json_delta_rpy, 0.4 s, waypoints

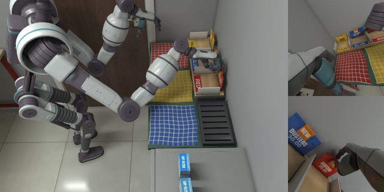R 871 -447 117, 18 -57 -80, 81 -38 45, 0, tips 27 73 142, 31 99 156, 7 50 80. L 654 -28 202, 0 0 -100, -100 0 0, 119, tips 21 14 152, 30 -130 154, 6 -130 154. Base. Camera 192 -1179 1125, 20 59 -78, 91 -41 -8

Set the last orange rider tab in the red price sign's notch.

{"right": {"position": {"x": 0.0, "y": -0.3, "z": 1.9}, "rotation": {"roll": 0.1, "pitch": 0.1, "yaw": 0.5}, "thumb": {"thumb_x": 0.5, "thumb_y": 2.9, "thumb_z": -1.6}, "index": {"index_x": -0.4, "index_y": -4.0, "index_z": -0.4}, "middle": {"middle_x": 0.1, "middle_y": 0.0, "middle_z": 0.5}}, "left": {"position": {"x": -0.1, "y": 0.1, "z": 0.1}}}
